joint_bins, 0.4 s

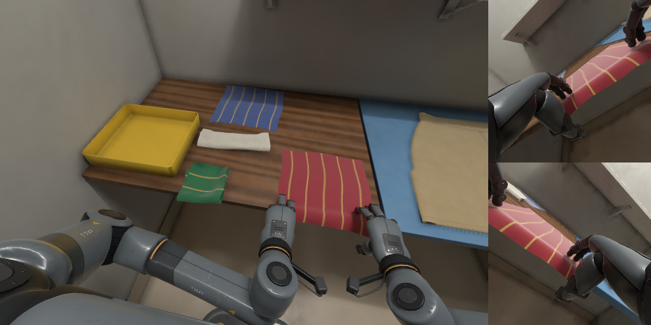R joints 55 90 -123 134 -48 -68 135, 408 -238 -2, 48 -1 -88, 88 1 48, 76, tips 17 0 124, 28 92 125, 6 92 125, -13 40 67. L joints 32 29 -92 119 -35 -98 100, 392 -36 -1, 46 -1 -89, -89 -2 -46, 75, tips 17 0 124, 28 -92 125, 6 -91 125, -13 -40 66. Torso joints 597. Base. Head 11 50. Camera 125 15 547, 62 13 -77, 20 -98 0

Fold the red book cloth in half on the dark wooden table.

112 108 132 105 95 90 146 181 128 129 128 128 126 128 128 126 128 128 128 128 134 127 115 106 93 128 148 183 129 129 128 128 129 128 128 129 127 128 127 128 128 128 128 128 128 128
